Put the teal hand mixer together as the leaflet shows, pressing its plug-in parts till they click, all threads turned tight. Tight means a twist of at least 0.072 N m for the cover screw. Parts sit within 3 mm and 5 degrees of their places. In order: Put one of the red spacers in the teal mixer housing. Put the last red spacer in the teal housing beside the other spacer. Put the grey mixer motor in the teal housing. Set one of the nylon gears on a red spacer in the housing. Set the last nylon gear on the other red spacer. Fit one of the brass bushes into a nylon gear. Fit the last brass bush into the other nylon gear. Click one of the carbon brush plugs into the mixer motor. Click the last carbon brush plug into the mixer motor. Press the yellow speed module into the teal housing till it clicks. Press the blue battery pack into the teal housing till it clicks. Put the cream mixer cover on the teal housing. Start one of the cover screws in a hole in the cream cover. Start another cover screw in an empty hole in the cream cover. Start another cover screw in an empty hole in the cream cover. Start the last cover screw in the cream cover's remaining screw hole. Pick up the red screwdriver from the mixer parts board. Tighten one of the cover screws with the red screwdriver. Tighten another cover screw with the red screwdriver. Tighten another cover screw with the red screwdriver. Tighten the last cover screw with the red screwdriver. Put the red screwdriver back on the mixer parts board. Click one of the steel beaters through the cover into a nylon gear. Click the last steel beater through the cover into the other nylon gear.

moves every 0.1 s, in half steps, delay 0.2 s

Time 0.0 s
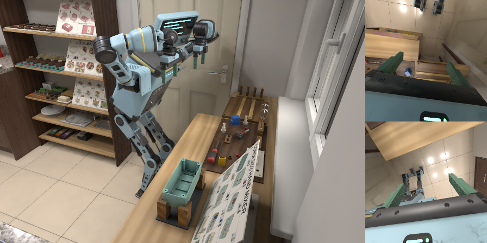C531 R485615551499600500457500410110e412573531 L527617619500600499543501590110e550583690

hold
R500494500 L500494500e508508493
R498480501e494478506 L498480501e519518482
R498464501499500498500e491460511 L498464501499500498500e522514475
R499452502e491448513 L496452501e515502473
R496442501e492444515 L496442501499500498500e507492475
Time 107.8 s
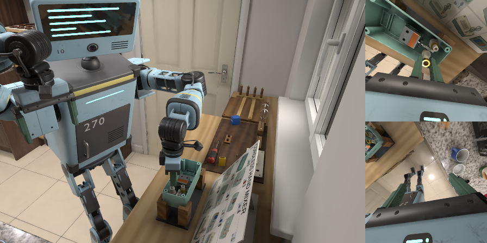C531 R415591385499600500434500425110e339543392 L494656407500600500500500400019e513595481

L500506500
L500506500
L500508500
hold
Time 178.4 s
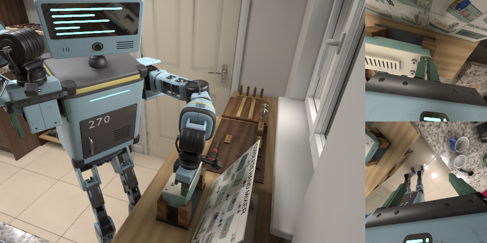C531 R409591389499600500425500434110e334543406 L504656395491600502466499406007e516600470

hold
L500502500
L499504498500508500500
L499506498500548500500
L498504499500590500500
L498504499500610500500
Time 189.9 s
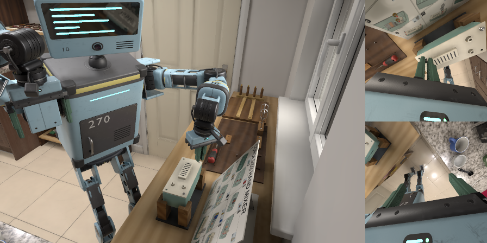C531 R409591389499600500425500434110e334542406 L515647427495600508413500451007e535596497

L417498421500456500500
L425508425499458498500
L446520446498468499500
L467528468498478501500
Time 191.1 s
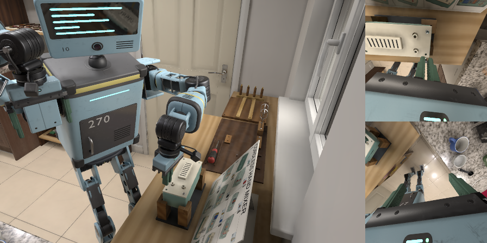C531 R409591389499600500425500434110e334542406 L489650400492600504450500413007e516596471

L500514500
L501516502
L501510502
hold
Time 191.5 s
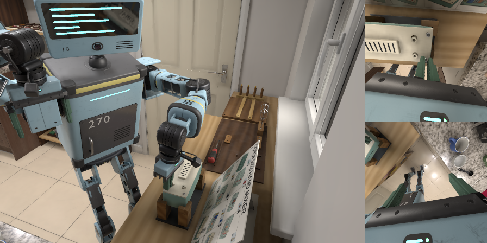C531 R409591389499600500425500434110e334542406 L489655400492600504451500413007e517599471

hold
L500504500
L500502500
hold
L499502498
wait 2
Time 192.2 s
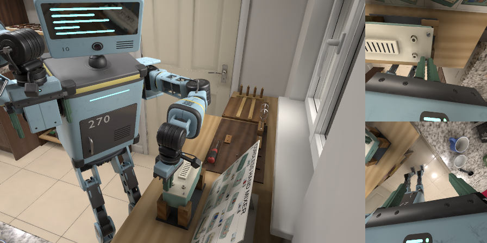C531 R409591389499600500425500434110e334542406 L489656400492600504451500413007e517599472

L502502499
L504502499
L504502501
hold
hold
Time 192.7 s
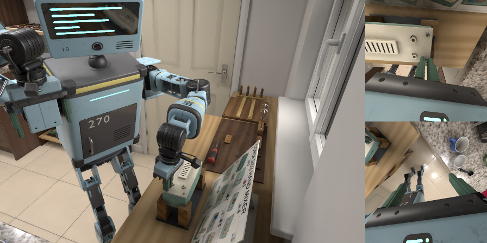C531 R409591390499600500425500434110e334542406 L489656400492600504451500413007e517599471

L501504504
hold
L499504502
hold
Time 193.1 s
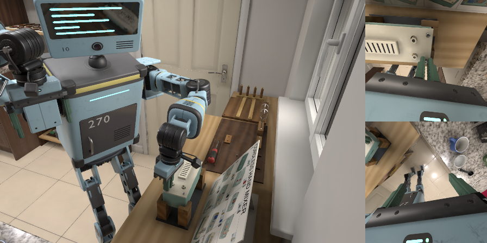C531 R409591389499600500425500434110e334542406 L489656400492600504451499413007e517599472

L498504501
hold
L500504500
hold
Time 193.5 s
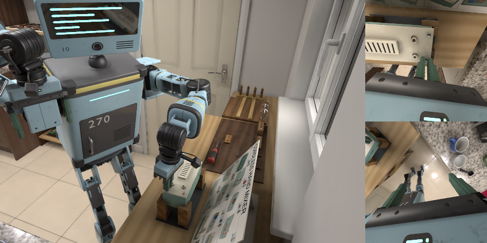C531 R409591389499600500425500434110e334542406 L489656401492600504451500413007e517599472

hold
L500500500
L500496500
hold
L501498502
L499504502
L501508502
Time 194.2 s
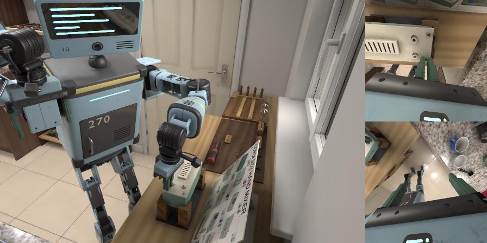C531 R409591389499600500425500434110e334542406 L489655401492600504451500413007e517599472

L500508500
hold
hold
L500500500
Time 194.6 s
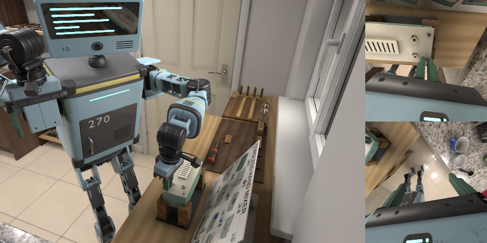C531 R409591390499600500425500434110e334542406 L489656401492600504451499413007e517599472

L500496500
L501496498
L501498496
L499504496
L499508498
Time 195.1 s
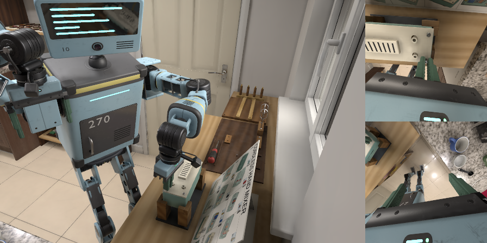C531 R409591389499600500425500434110e334542406 L489655400492600504451500413007e517599472

L502508499
L502506499
hold
hold
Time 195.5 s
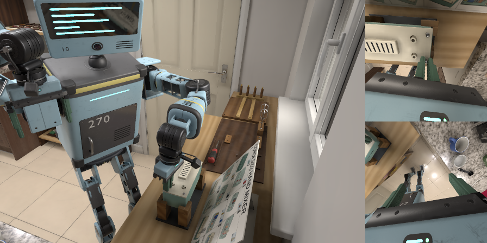C531 R409591390499600500425500434110e334542406 L489656400492600504451500413007e517599471

L500500500
L500496500
L501496502
L504498505
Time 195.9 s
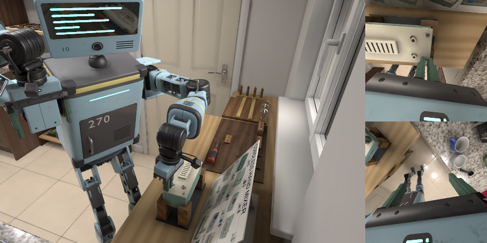C531 R409591389499600500425500434110e334542406 L489656400492600504451500413007e517599471

L503504503
L501508502
L500508500
hold
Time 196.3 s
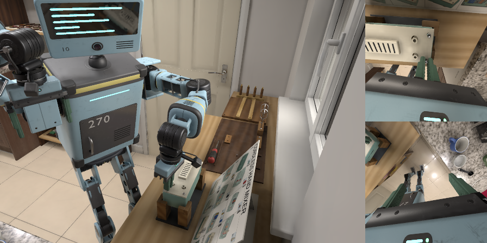C531 R409591390499600500425500434110e334542406 L490656401492600504451500413007e517599472

hold
L500500500
L500496500
L498496499
L495498497
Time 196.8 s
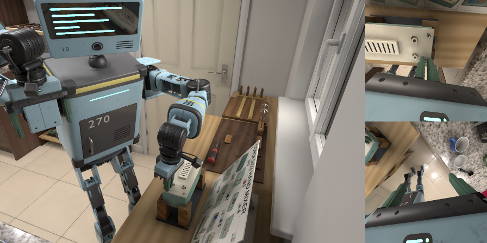C531 R409591389499600500425500434110e334542406 L490656401492600504451500413007e517599472

L495504497
L498508499
L500508500
hold
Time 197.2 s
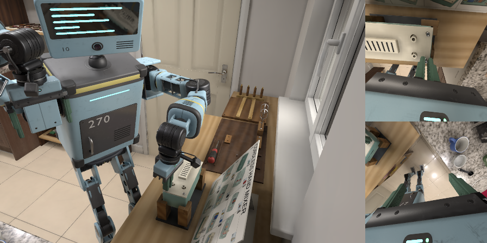C531 R409591390499600500425500434110e334542406 L489656400492600504451500413007e517599471

hold
hold
L502502499
L500504500500508500500
L499504498500548500500
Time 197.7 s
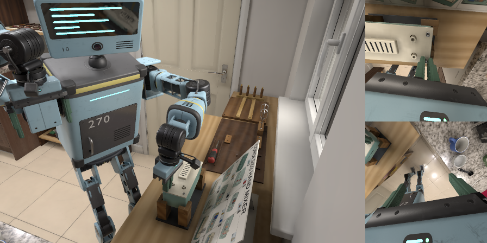C531 R409591389499600500425500434110e334542406 L489657400492600504451500413007e517599471

L499504498500592500500
L498506499500610500500
L498506499500614500500
L498506499500616500500
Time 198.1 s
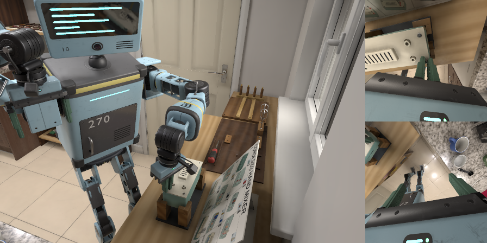C531 R409591390499600500425500434110e334542406 L489657400493600506431500428007e515600470

L496506499501616502500
L496506501501614502500
L496506501501616502500
L496506501501616502500
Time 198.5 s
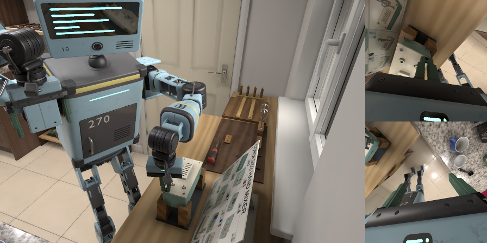C531 R409591390499600500425500434110e334542406 L488657400501600509401500517007e513601468

L497506503501616502500
L497506503501614502500e514494510
L499506504501616502500
L499506504501616502500
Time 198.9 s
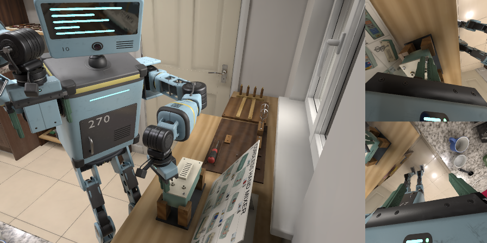C531 R409591390499600500425500434110e334542406 L487657400508600505449500586007e513600468

L499506504501616502500
L501506504501614502500
L501506504502614501500
L501506504502614499500
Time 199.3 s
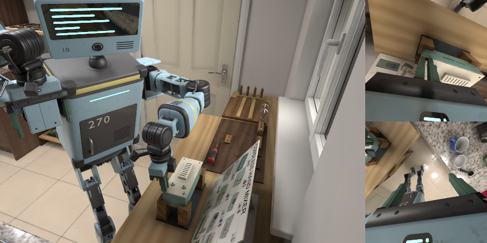C531 R409591390499600500425500434110e334543406 L487657401508600497534500594007e517600471

L503506503500612500500
L503506503501610502500
L502506501502608501500
L502506501502574499500
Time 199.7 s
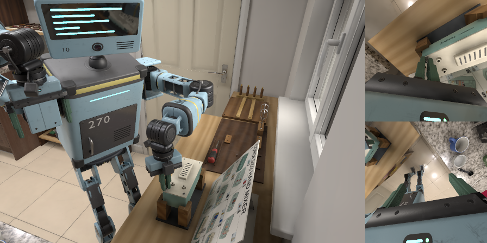C531 R409591389499600500425500434110e334543406 L488657401504600491593500537007e521601475

hold
L501506502
L501506502500500500500
hold
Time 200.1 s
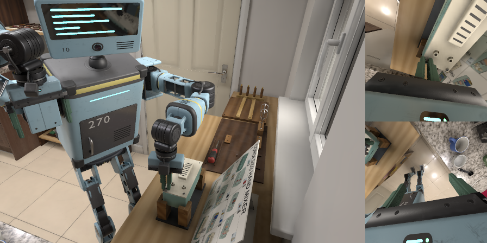C531 R409591389499600500425500434110e334543406 L488657401499600491599500484007e522603476

hold
L501502502
L501496502
L501494502
hold
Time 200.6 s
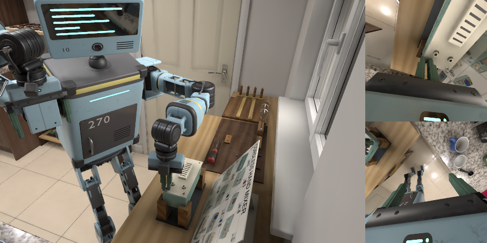C531 R409591389499600500425500434110e334543406 L488657401499600491599500484007e522603476

hold
hold
L500500500
L500502500502500499516
hold
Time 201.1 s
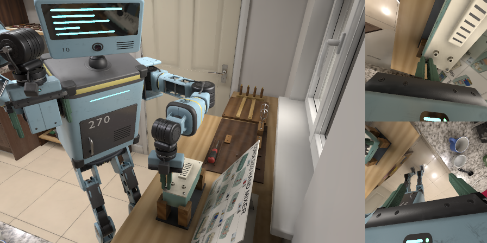C531 R409591389499600500425500434110e334543406 L488657402499600491599500484007e522602476

L501500502500500500500
hold
L500502500500492500500
L498500499500454500500
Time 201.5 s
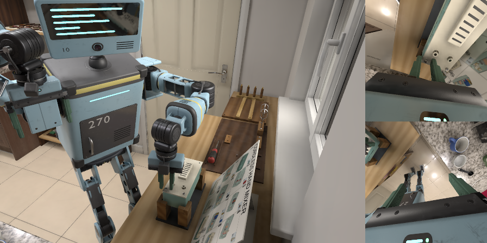C531 R409591389499600500425500434110e334543406 L488657402499600492599500484023e522602476

L496498499500414500500
L496498499499396498500e489484491
L498500499499390498500
L498500499500386500500
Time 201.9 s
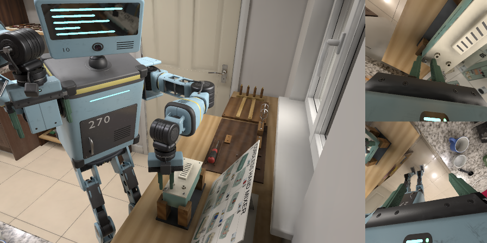C531 R409591389499600500425500434110e334543406 L488657402502600492598500518023e521602475

L498502499500386500500
L499500496500386500500
L499500496500388500500
L499500496499388498500
